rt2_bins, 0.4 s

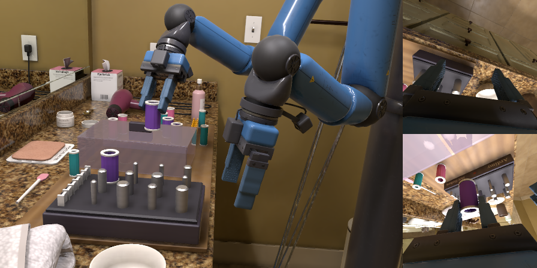R 498 188 195, 17 56 -81, -96 30 0, 35. L 314 409 114, 19 4 -98, -20 98 0, 94. Base. Camera 356 1045 399, 4 -96 -29, -100 -6 6

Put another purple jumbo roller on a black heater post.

0 112 202 132 127 128 159 182 128 128 128 128 128 128 0 128 128 128
